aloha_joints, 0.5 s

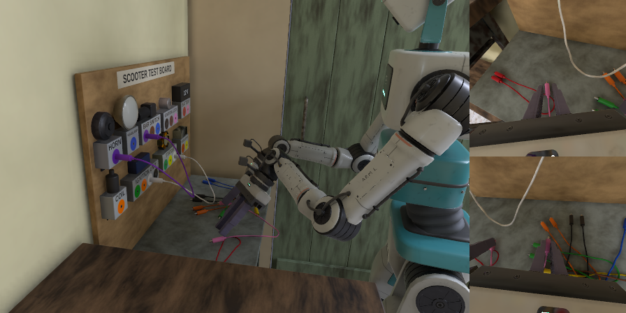R joints 20 9 -29 90 17 -62 19, 584 -60 786, 58 31 -75, 25 -95 -21, 12. L joints 30 4 -54 84 -14 -98 86, 532 113 783, 50 40 -77, 62 -78 0, 23. Torso joints 391. Base. Camera 211 958 1320, 31 -89 -33, -94 -33 3
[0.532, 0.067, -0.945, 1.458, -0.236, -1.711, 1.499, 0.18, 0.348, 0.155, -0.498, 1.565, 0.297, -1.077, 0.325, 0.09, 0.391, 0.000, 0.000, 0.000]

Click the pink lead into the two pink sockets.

[0.544, 0.091, -0.907, 1.464, -0.144, -1.690, 1.462, 0.18, 0.348, 0.155, -0.500, 1.563, 0.296, -1.074, 0.326, 0.00, 0.391, 0.000, 0.000, 0.000]
